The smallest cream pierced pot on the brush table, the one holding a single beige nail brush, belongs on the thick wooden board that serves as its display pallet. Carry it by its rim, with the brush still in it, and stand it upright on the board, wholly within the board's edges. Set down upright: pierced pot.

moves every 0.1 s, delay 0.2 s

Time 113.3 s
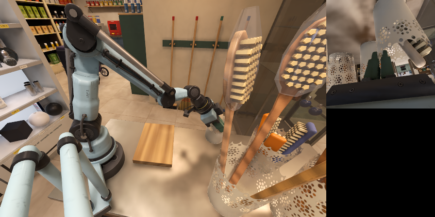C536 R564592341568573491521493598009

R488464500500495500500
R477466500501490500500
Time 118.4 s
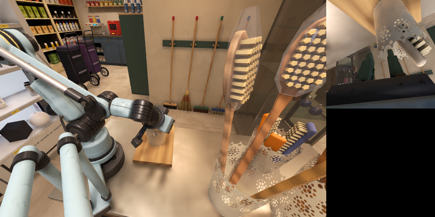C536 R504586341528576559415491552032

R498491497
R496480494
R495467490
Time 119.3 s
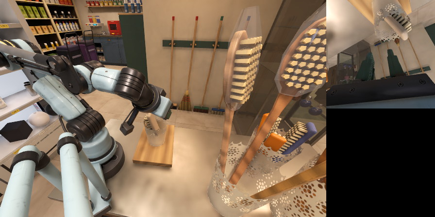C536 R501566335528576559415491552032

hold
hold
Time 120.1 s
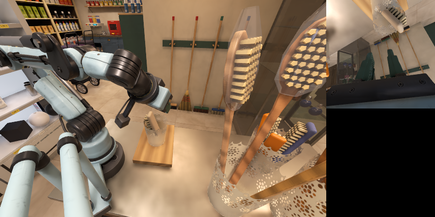C536 R500559334528576559415491552032

hold
hold
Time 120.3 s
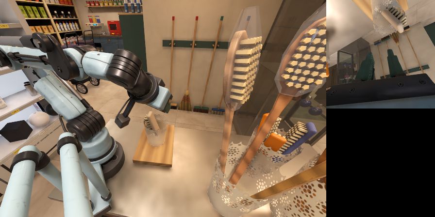C536 R500559334528576559415491552032

done
